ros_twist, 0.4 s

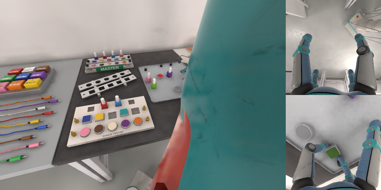R 124 -572 21, 1 0 -100, -68 -73 -1, 39, tips 0 -26 123, 96 0 109, 0 26 123, -96 0 109. L 349 442 527, 0 0 -100, 0 -100 0, 126, tips 0 73 123, 73 0 123, 0 -73 123, -73 0 123. Base. Head -60 45. Camera 117 -71 376, 35 -61 -71, -87 -50 0

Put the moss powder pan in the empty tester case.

right_twist: {linear: {x: 0.001, y: 0.001, z: -0.003}, angular: {x: 0.00, y: 0.00, z: 0.00}}
right_gripper: {position: 0.030}
right_thumb: {thumb_x: 0.000, thumb_y: 0.013, thumb_z: 0.000}
right_index: {index_x: 0.000, index_y: 0.000, index_z: 0.000}
right_middle: {middle_x: 0.000, middle_y: -0.012, middle_z: 0.000}
right_ring: {ring_x: 0.000, ring_y: 0.000, ring_z: 0.000}
left_twist: {linear: {x: 0.000, y: 0.000, z: 0.000}, angular: {x: 0.00, y: 0.00, z: 0.00}}
left_gripper: {position: 0.126}
left_thumb: {thumb_x: 0.000, thumb_y: 0.000, thumb_z: 0.000}
left_index: {index_x: 0.000, index_y: 0.000, index_z: 0.000}
left_middle: {middle_x: 0.000, middle_y: 0.000, middle_z: 0.000}
left_ring: {ring_x: 0.000, ring_y: 0.000, ring_z: 0.000}
cmd_vel: {linear: {x: 0.000, y: 0.000}, angular: {z: 0.000}}
head: {pan: 0.00, tilt: 0.00}
